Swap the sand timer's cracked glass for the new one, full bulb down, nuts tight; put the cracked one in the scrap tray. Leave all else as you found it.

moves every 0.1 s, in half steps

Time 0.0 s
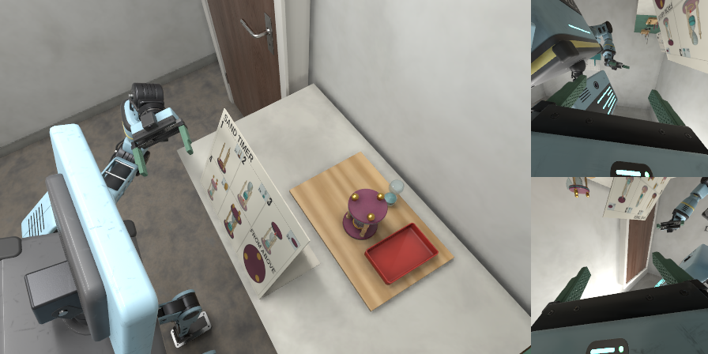C560 R478633232517506598404525515110e471698141 L427649344536506407592485535110e366711391

hold
R500496500 L500496500
R498484499e497482498 L498484499e498484499
R498468499e493468496 L498468499e497468498
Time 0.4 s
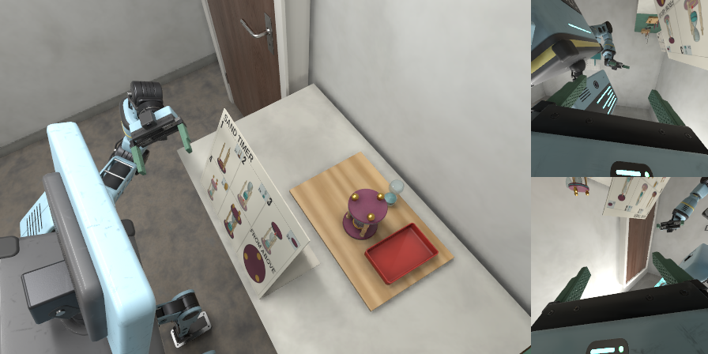C560 R478630232517506598404525515110e470696140 L427646344536506407592485535110e366709391

R498456499501500498500e492454494 L498456499501500498500e498456499
R498448499e492444490 L500448500e501448503
R498446499e495440489 L500446500e502448504
R500454500e494450494 L500452500e502454501
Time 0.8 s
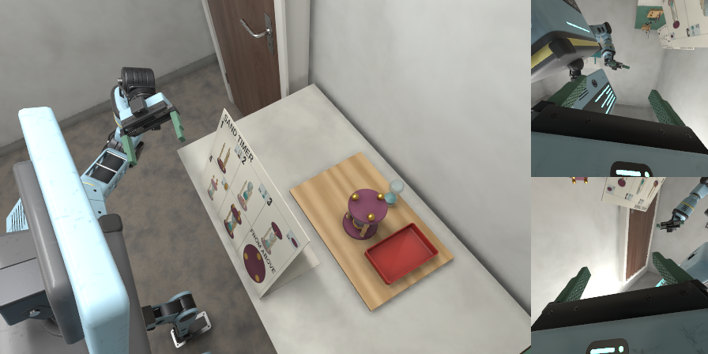C560 R477620232517506598404525515110e469684138 L427636344536506407592484535110e366698391

R500460500e497458498 L500460500e497460498
R500462500e496460499 L500462500e497462498
R500462500e495460497 L500462500e498462496
R500460500e494460498 L500460500e498460496
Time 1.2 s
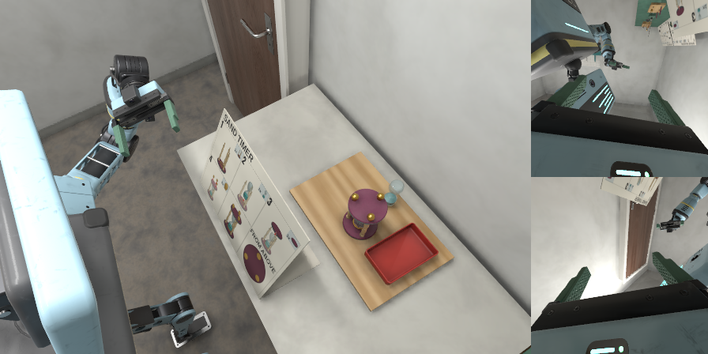C560 R477610232517506598404525515110e468675138 L427626344536506407592484535110e366689391

R500458500e494458498 L500458500e498456496
R502464501e494462501 L502464501e494460494
R503476502e494476506 L502478501e491470489
R503494502499500502500 L503494502499500502500
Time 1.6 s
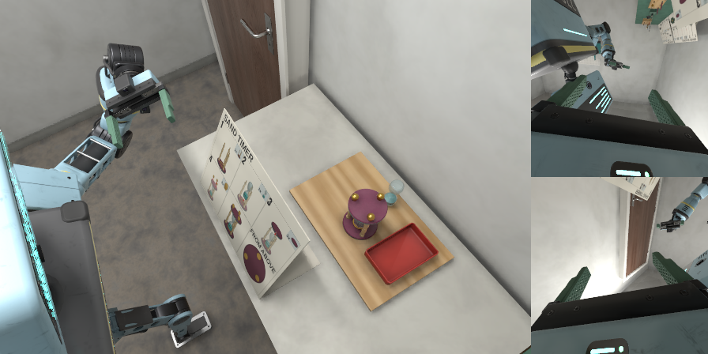C560 R477603232517506598404525515110e466667138 L427619344536506407592484535110e365680389

R504502501
hold
R498496499
hold
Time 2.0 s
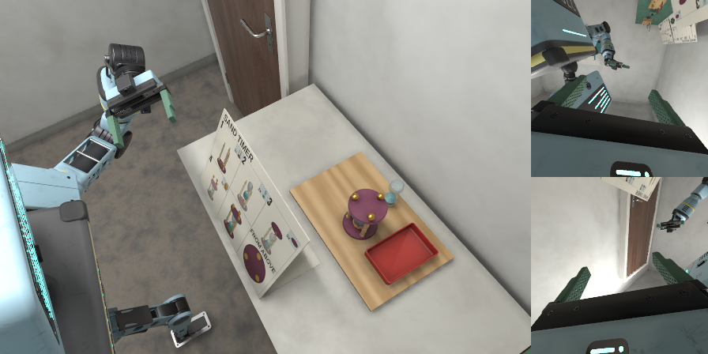C560 R478604232517506598404525515110e466667138 L428620344536506407592485535110e365680389

hold
L501500498
L502500497501502498500
L503500495505502496500
L507500493507504493500
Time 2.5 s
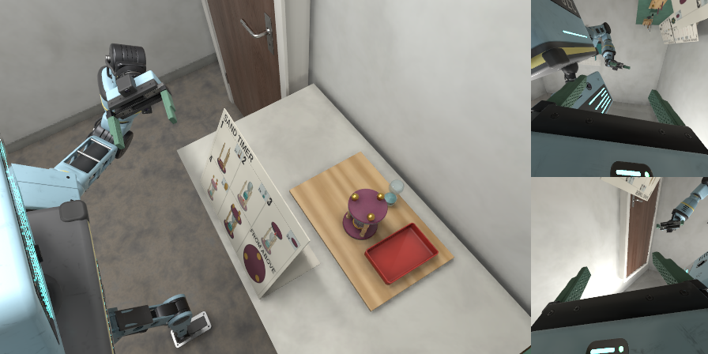C560 R478604232517506598404525515110e466667138 L428620343536507407593483534110e366680389

L511502488510506492500e511486505
L514504486511508491500e513482506
L516502484513508487500e520482506
L517504482516510487500e524482507
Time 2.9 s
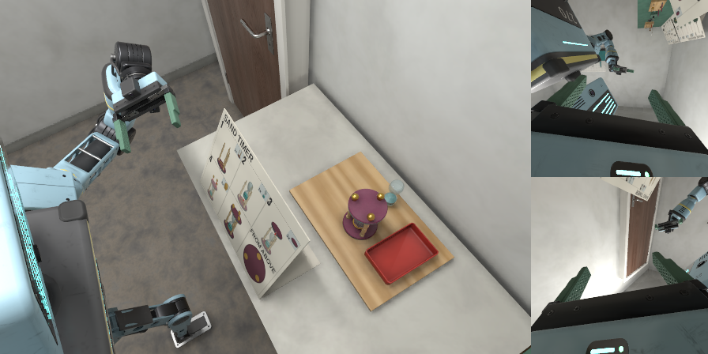C560 R478604232517506598404525515110e466667138 L431621340531512406592473527110e369677390

L517506478517512485500e526476508
L519506474519512482500e529474507
L521508476522514481500e532470507
L522510474525516481500e532464507
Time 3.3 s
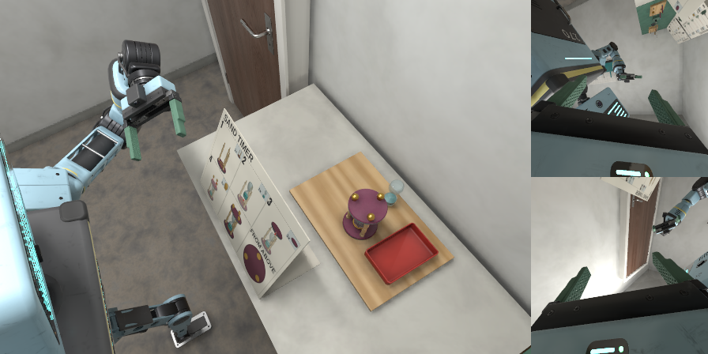C560 R478604232517506598404525515110e466667138 L435622335524523406590458513110e376671392

L523510472526516479500e532460507
L522512474527518477500e530456506
L521514476530520477500e530452506
L523516477532520478500e528448504
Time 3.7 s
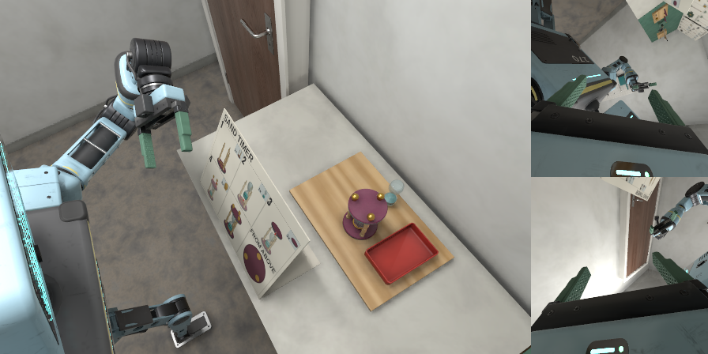C560 R478604232517506598404525515110e466667138 L440625329516540410582443489110e383661393

L523518479532522478500e528444502
L521518483534522477500e523440501
L519520489533522479500e519440501
L519518493535524480500e514438500
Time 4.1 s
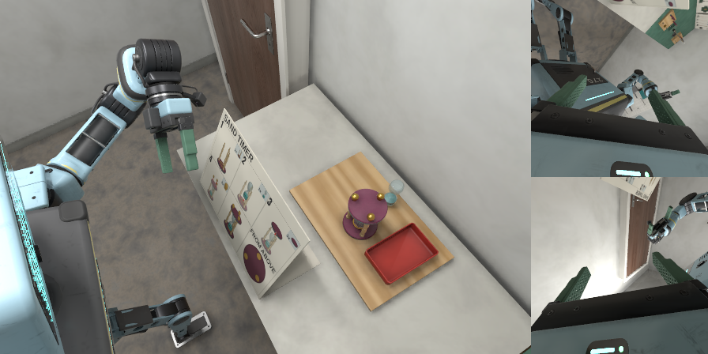C560 R478604232517506598404525515110e466667138 L445629325510557419569437465110e388649393

L517518499537524481500e518434495
L517518507536522483500e508436496
L516518513534524484500e504432493
L514514519534524484500e500436493
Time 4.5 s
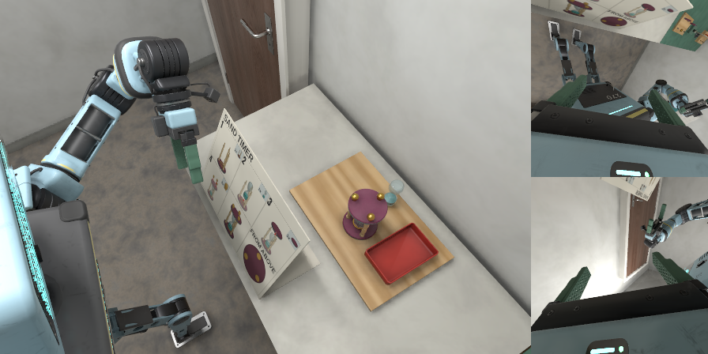C560 R478604232517506598404525515110e466667138 L449633326505578438549444433110e391634392

L512512525535522487500e498438492
L509510530534520489500e493438488
L507506536532518492500e488440489
L504502541531518494500e489446488
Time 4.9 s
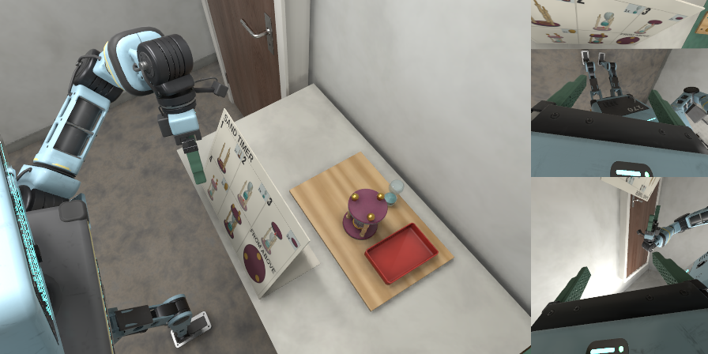C560 R478604232516506598404525514110e466667138 L451636333504591459533460414110e390621390

L503496543529516496500e484446487
L500498543528514497500e484452487
L497492544526514498500e480452487
L494492544523512498500e480456487
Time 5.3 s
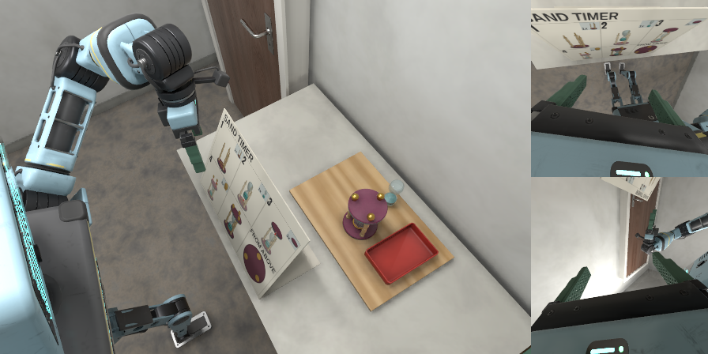C560 R478604232517506598404525515110e466667138 L451635343503598479521478405110e386610387

L494490542521510502500e482464488
L493488539518508502500e484466487
L493490536516508501500e485472490
L492490531514506500500e484478492
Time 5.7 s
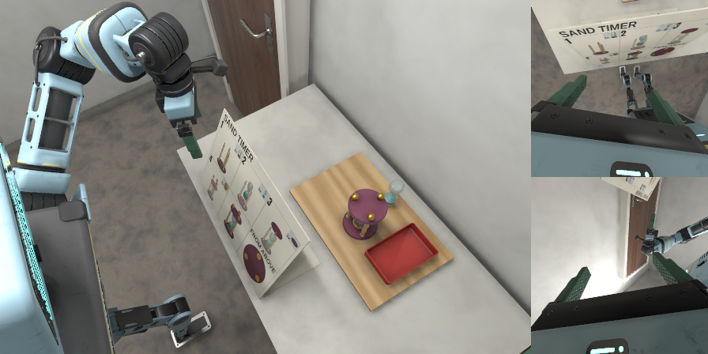C560 R478604232517506598404525515110e466667138 L450633351501600492514492401110e382603385

L492492526512504501500e487480491
L493492522509504501500e490484493
L494492516506502502500e493490496
L496496509504502501500e495494497
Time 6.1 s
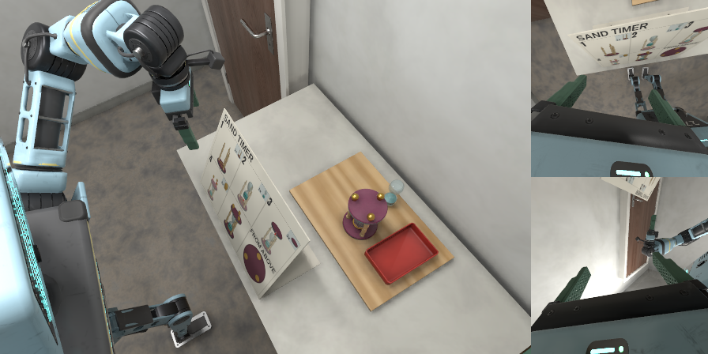C560 R478604232517506598404525515110e466667138 L448631356500600499512499401110e379599383

L498498506
hold
L500500500
hold
hold
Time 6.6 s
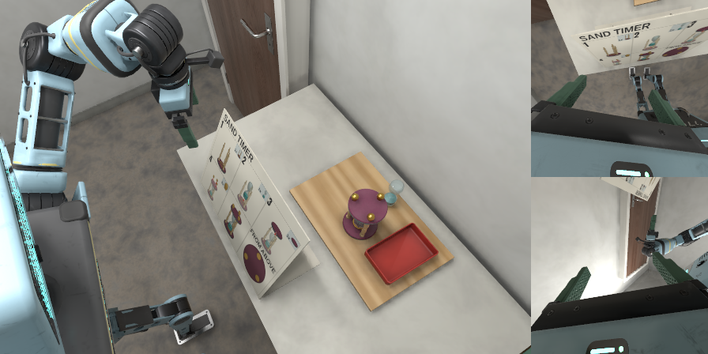C560 R478604232517506598404525515110e466667138 L448631357500600500511500401110e379599383

B502501497
B507503485
B516506469
B524509453
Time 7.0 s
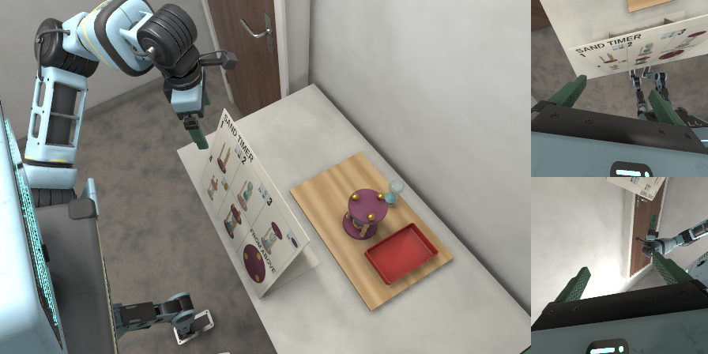C560 R479604228523506597405525521110e463667137 L457630355501600500504500400110e388599385

B530512441
B533513436
B533513435
B530511440
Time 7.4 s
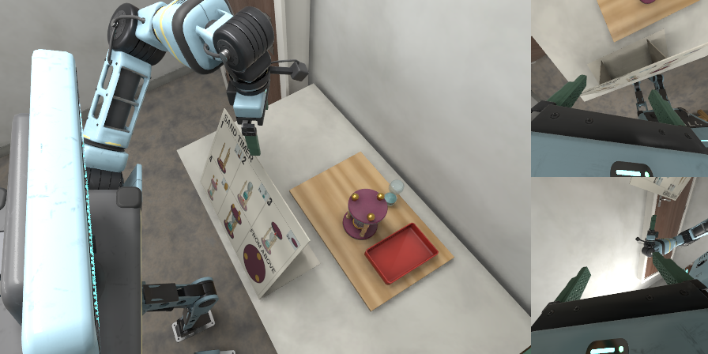C560 R485604220541506591411525539110e451667133 L488631348500600500485500401110e423599391

B526509448
B519507462
B511504479
hold
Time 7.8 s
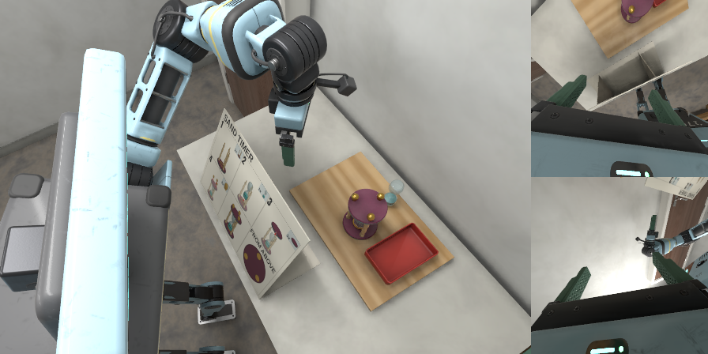C560 R487604215550506586415525547110e443667131 L503631342500600500475500403110e447599391

hold
hold
hold
hold
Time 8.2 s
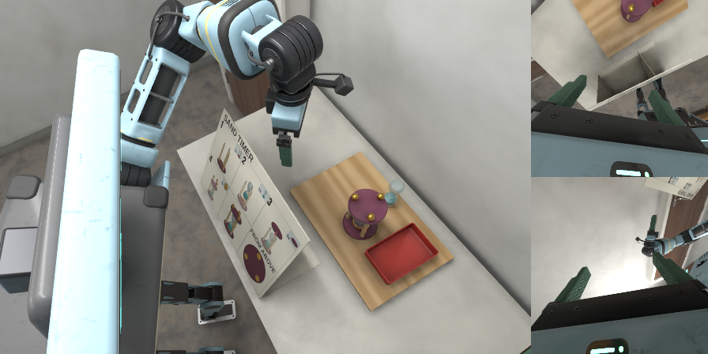C560 R486604214550506586415525547110e443667131 L502631342500600500475500403110e447599391

hold
hold
hold
E506503
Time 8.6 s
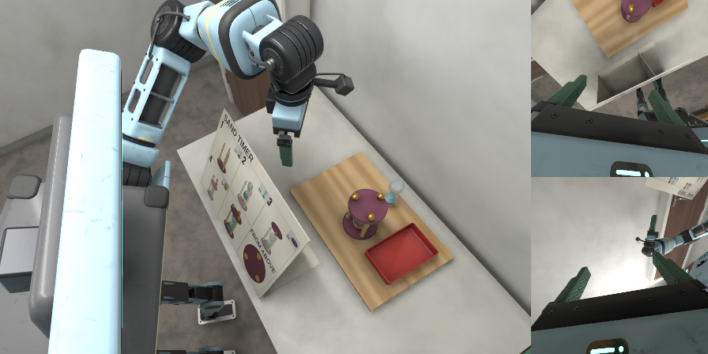C560 R486604214550506586415525547110e443667131 L502631342500600500475500403110e447599391

E525513
E547524
E557530
E546524
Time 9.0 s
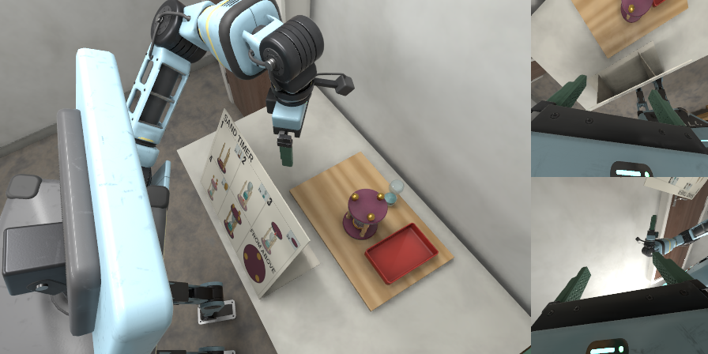C560 R486604214550506586415525547110e443667131 L502631342500600500475500403110e447599391

hold
hold
hold
hold
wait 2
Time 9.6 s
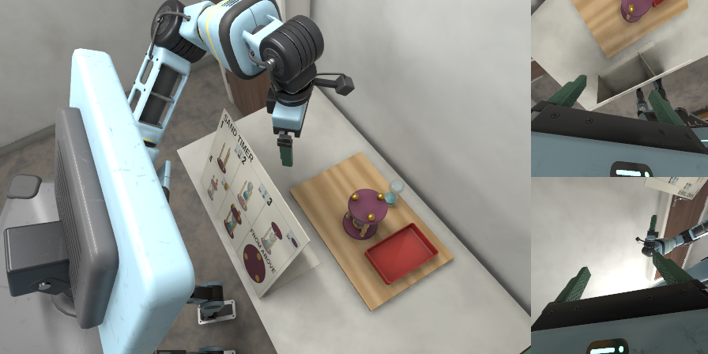C560 R486604214550506586415525547110e443667131 L502631342500600500475500403110e447599391

R506506510505500512500 L510506498500500500496
R513514523512498524500 L521514495500502500483
R526524541523498546500 L540528489500504500500
R535532554529498562500 L553538485500506500481
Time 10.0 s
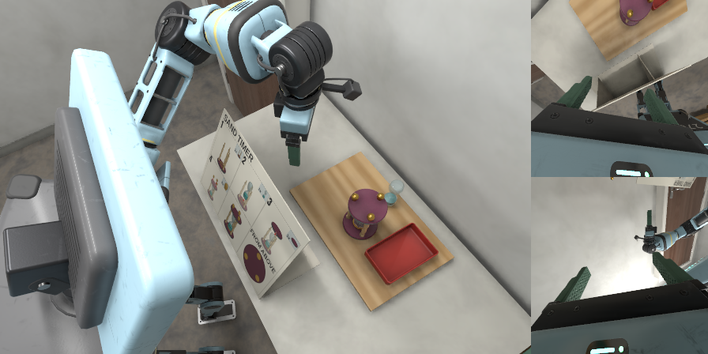C560 R489607220548508588412503548110e441664129 L507634341500600500474500403093e450600389

R530528547524498553500 L545534487
R519518532518498539500 L531524492500502500500
R513514527515498532500e478442486 L523520494500502500500
R514516525512500529500e484442492 L523520494500504500500
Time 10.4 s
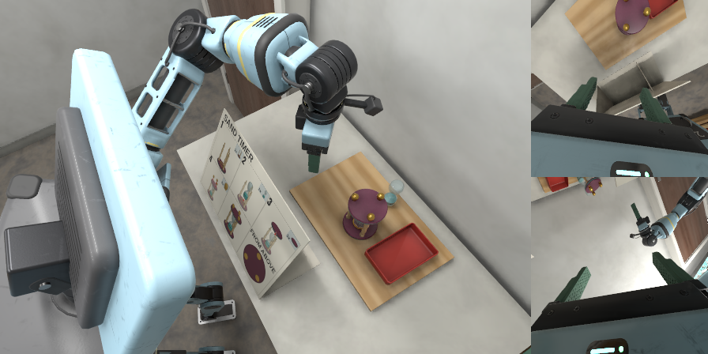C560 R495612228543510590417466544110e437651126 L515640339500600500472500404076e456602386

R517516524512500529500e507472499 L523520494
R517514524514500530500e535506511 L526520493500502500483
R525522535518500543500e563532522 L537530490500504500500
R533534553523500564500 L549544487500504500500e531512475
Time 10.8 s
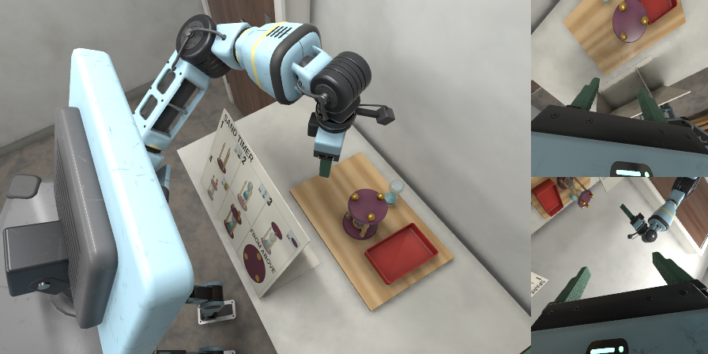C560 R498615233541510591426445540110e444651128 L520644337500600500470500405068e461604382

R540542566527500577500 L559556486500506500483
R544546575531500588500 L563564483499508497500
R548552577532502595500 L557574485500506500487
R547554579532502600500 L544574489500506500500
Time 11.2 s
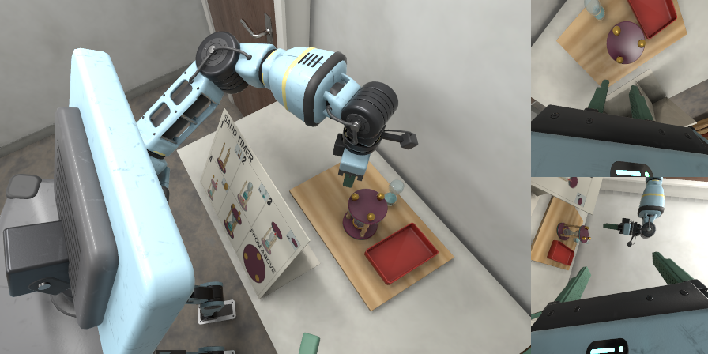C560 R509626250532513594482404520110e463659139 L534659334499600500465500406032e470610376

R547554579529502601500 L526568493
R545554578526502601500 L511548497499502497500e507514499
R544554577524502601500 L503528499e502504501
R544556575522504601500 L500510500e498502504
